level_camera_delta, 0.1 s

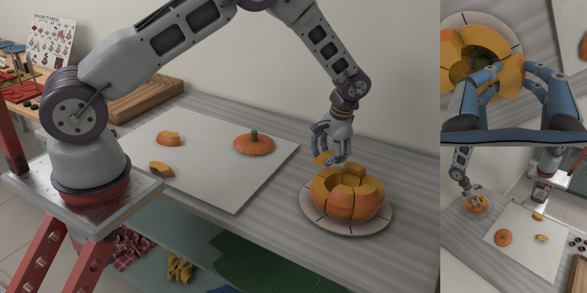R 304 610 900, -7 99 13, -47 -15 87, 30, tips 18 -23 146, 18 24 146, -18 24 146, -18 -23 146. Base. Camera 751, -1 54 84, 100 2 0

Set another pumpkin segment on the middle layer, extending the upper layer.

R500501500501500500485t500512496i500483493m500478492r500518494 B500500500
